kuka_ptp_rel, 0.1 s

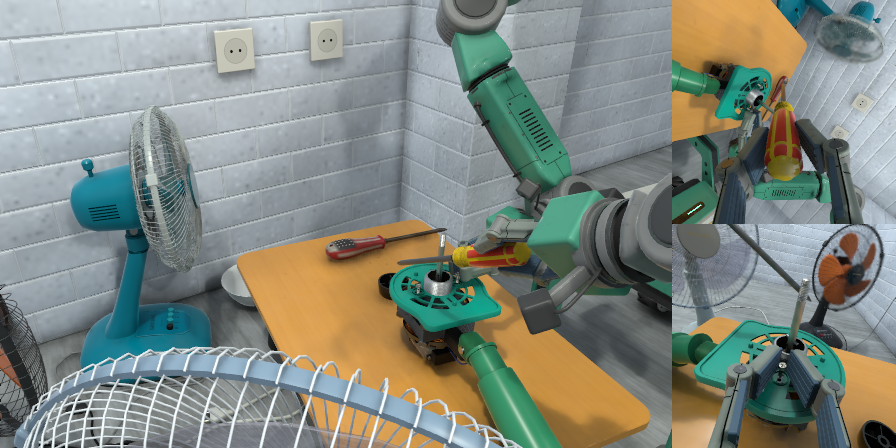R joints 57 8 42 83 -25 91 141, 478 -87 368, 98 10 -19, 10 -99 -4, 8. L joints 96 2 8 69 68 -56 163, 573 72 502, 0 -86 -52, 62 -41 67, 24. Torso joints 37. Base. Camera 936 429 788, -40 -79 -46, -89 46 0

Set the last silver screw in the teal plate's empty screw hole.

R: PTP_REL {A1 -0.14, A2 0.01, A3 -0.06, A4 -0.20, A5 -0.09, A6 -0.06, A7 0.12}
R: GRIP(0.1)
L: GRIP(0.0)
